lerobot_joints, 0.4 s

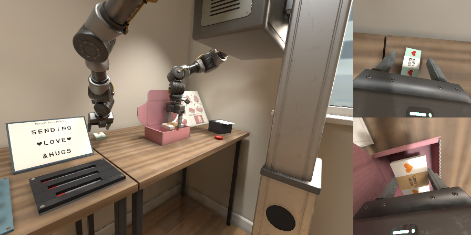R joints 66 20 -101 87 -69 -23 67, 475 -152 80, 4 0 -100, -100 4 -4, 75. L joints 64 11 -124 45 -6 -17 -61, 735 168 52, 69 -14 -71, -21 -98 0, 80. Torso joints 916. Base. Camera -147 540 299, 64 -74 -19, -75 -66 5
{"right_j1.pos": 66.2, "right_j2.pos": 20.3, "right_j3.pos": -101.0, "right_j4.pos": 87.5, "right_j5.pos": -68.5, "right_j6.pos": -23.5, "right_j7.pos": 67.3, "right_grip.pos": 68, "left_j1.pos": 64.3, "left_j2.pos": 10.7, "left_j3.pos": -124.5, "left_j4.pos": 44.6, "left_j5.pos": -6.2, "left_j6.pos": -17.5, "left_j7.pos": -61.4, "left_grip.pos": 73, "t1.pos": 915.7, "forward.pos": 0.0, "left.pos": 0.0, "turn_left.pos": 0.0}

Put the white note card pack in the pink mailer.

{"right_j1.pos": 60.7, "right_j2.pos": 17.9, "right_j3.pos": -102.9, "right_j4.pos": 77.1, "right_j5.pos": -60.3, "right_j6.pos": -24.4, "right_j7.pos": 58.4, "right_grip.pos": 63, "left_j1.pos": 64.3, "left_j2.pos": 10.8, "left_j3.pos": -124.5, "left_j4.pos": 44.6, "left_j5.pos": -6.1, "left_j6.pos": -17.4, "left_j7.pos": -61.5, "left_grip.pos": 73, "t1.pos": 915.8, "forward.pos": 0.0, "left.pos": 0.0, "turn_left.pos": 0.0}
